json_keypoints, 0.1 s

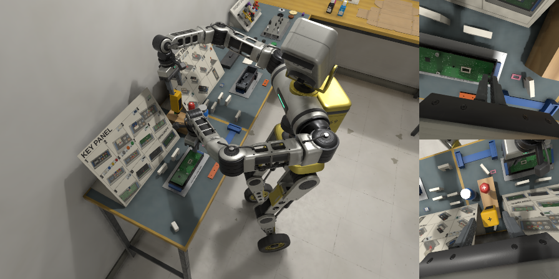R 491 -249 1109, -17 12 -98, 59 81 -1, 58. L 434 -47 918, 0 0 -100, -59 -81 0, 8. Base. Camera 519 721 1960, -12 -61 -78, -99 16 2
{"right": {"points": [511.0, -263.4, 1226.9, 468.0, -281.1, 1109.6, 513.8, -217.9, 1109.2]}, "left": {"points": [434.0, -47.2, 1037.7, 425.8, -58.7, 917.7, 442.2, -36.0, 917.7]}, "base": [0.0, 0.0, 0.000]}

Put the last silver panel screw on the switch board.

{"left": {"points": [433.8, -47.2, 1026.8, 426.5, -57.7, 906.8, 441.4, -37.0, 906.8]}, "base": [0.1, -0.1, 0.000]}
